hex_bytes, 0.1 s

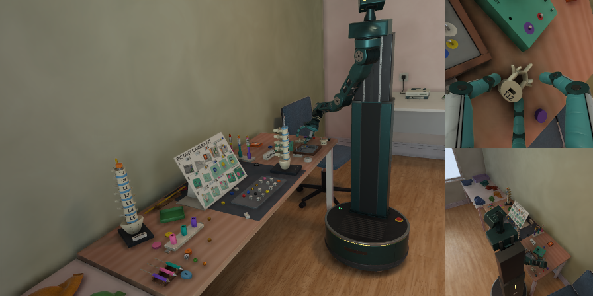R 495 816 2298, -52 84 16, 3 -18 98, 63, tips 0 -45 152, 43 25 152, -22 13 153. Base. Camera 841, -4 33 94, 99 12 0

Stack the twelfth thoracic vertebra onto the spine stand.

7FE802804800800800919800800800800800800800800800800800800
